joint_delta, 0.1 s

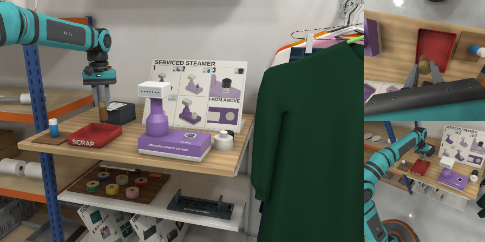R joints -23 10 90 0 80 -22, 701 268 143, 0 -1 -100, -71 70 -1, 28. Camera 30 -729 443, 71 64 -30, 67 -75 -1

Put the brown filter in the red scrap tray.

R469498523505482533472
